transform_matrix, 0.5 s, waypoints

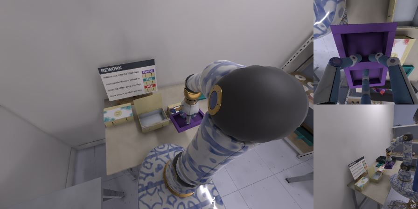R 300 -137 211, -4 -8 -100, 88 -47 0, 27, tips 0 -20 145, 17 7 144, -23 13 147. Base. Camera 12 129 774, 60 -18 -78, -29 -96 0
matrix: 0.465 0.884 -0.040 0.300 0.880 -0.467 -0.082 -0.137 -0.091 0.003 -0.996 0.211; gripper: 0.027; thumb: 0.000 -0.020 0.145; index: 0.017 0.007 0.144; middle: -0.023 0.013 0.147
base: 0.000 0.000 0.000

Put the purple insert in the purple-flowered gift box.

matrix: 0.464 0.886 -0.014 0.313 0.877 -0.462 -0.130 -0.010 -0.122 0.048 -0.991 0.233; gripper: 0.011; thumb: 0.000 -0.017 0.144; index: 0.013 0.007 0.143; middle: -0.015 0.009 0.145
base: 0.000 0.001 0.000
